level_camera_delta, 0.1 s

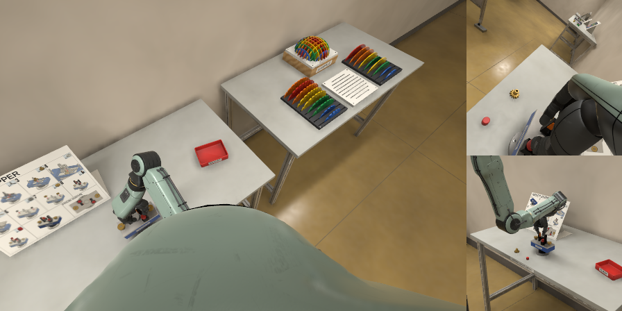R -354 824 252, 0 100 -1, -79 -1 -61, 11, tips 19 35 149, 21 77 150, 8 54 88, -13 48 80. Base. Camera 988, 0 85 53, 100 0 0

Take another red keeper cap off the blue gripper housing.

R495531512501500500499t500500500i500500500m500499501r500500500 B500500500
